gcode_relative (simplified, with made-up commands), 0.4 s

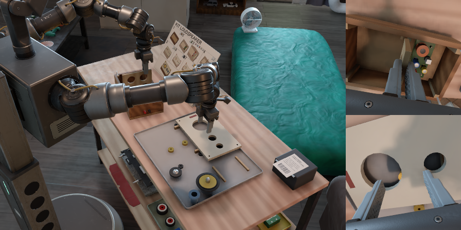R 558 -407 867, 3 8 -100, -34 -94 -9, 62. L 581 -19 966, 0 1 -100, -45 -89 -1, 7. Base. Camera -399 -1089 1892, 57 52 -64, 68 -74 1

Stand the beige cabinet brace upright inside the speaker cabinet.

T1 G91 G1 X1.6 Y-11.5 Z-11.4 A-2.5 B1.1 C0.4 S61.5
T2 G91 G1 X0.0 Y0.0 Z0.0 A0.0 B0.0 C0.0 S0.0
